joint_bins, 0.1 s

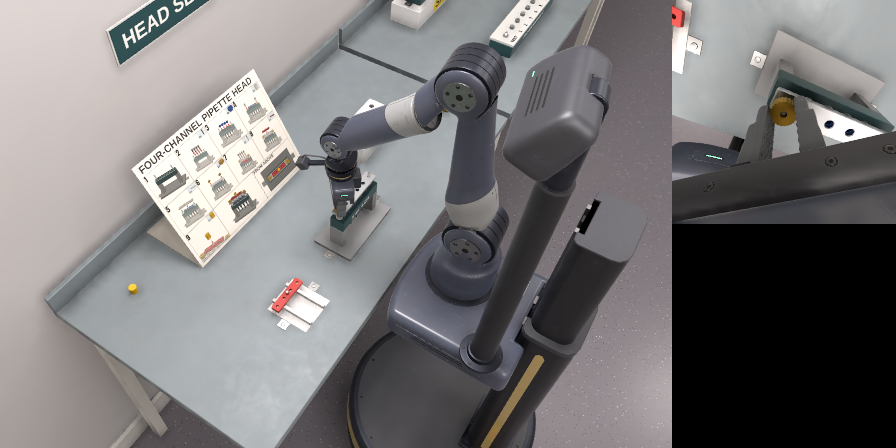R joints -5 17 113 0 50 144, 373 28 146, 0 0 -100, 66 -75 0, 23. Torso joints 549. Base. Camera -111 793 1262, 33 -51 -79, -84 -55 1

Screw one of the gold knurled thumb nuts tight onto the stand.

128 128 128 128 128 140 0 128 128 128 128
